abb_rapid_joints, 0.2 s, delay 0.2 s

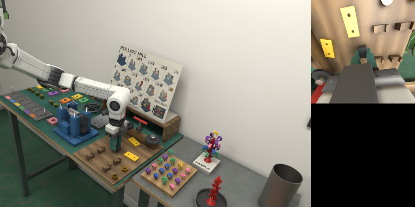R joints -38 55 95 94 -55 -88 19, 738 -141 43, 0 0 -100, -97 -23 0, 23. Torso joints 565. Base. Camera 179 -851 741, 66 59 -46, 71 -70 12
MoveAbsJ [-37.7,55.1,95.1,93.5,-54.7,-87.8,18.9], vmax, fine, tool0;
g_MoveTo 22.5;
Set_torso [565.1];
Set_base [0.0,0.0,0.0];

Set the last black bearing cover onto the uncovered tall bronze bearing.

MoveAbsJ [-47.7,57.5,92.1,105.4,-57.8,-96.5,3.3], vmax, fine, tool0;
g_MoveTo 0.1;
Set_torso [564.2];
